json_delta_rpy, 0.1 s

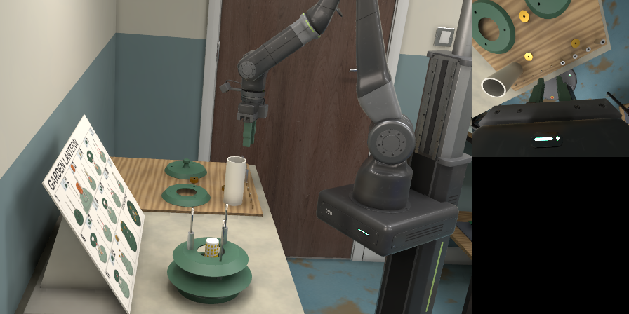R 268 -334 968, 0 1 -100, -80 -59 -1, 24. Base. Camera 1223 917 1478, -56 -76 -34, -82 56 9

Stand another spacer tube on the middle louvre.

{"arm": {"position": {"x": -7.8, "y": -9.5, "z": -21.5}, "rotation": {"roll": -0.4, "pitch": -0.2, "yaw": -2.8}}}
